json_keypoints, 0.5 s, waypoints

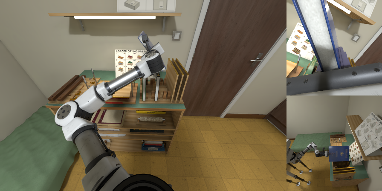R 872 -47 390, 100 -1 -3, 1 -77 64, 24. Base. Head 0 39. Camera 257 0 550, 78 0 -63, 0 -100 0
{"arm": {"points": [752.5, -45.4, 394.4, 872.2, -30.0, 376.4, 872.7, -63.8, 404.5]}, "base": [0.0, 0.0, 0.000], "head": [0.000, 0.680]}

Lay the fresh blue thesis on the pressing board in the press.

{"arm": {"points": [731.5, 74.9, 397.2, 851.2, 71.0, 384.5, 851.6, 70.2, 404.5]}, "base": [-0.2, 0.0, 0.000]}
